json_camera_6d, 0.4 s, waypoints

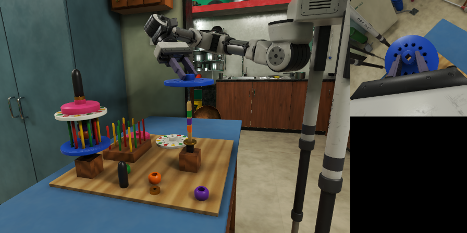R 38 -128 683, 47 80 -39, -80 19 -58, 35. Base. Camera 1172, -4 -97 -25
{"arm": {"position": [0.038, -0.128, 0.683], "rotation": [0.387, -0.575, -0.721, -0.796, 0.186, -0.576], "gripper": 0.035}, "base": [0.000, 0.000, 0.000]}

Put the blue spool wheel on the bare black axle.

{"arm": {"position": [0.043, 0.003, 0.720], "rotation": [0.382, -0.574, -0.724, -0.801, 0.184, -0.569], "gripper": 0.000}, "base": [0.000, 0.000, 0.000]}
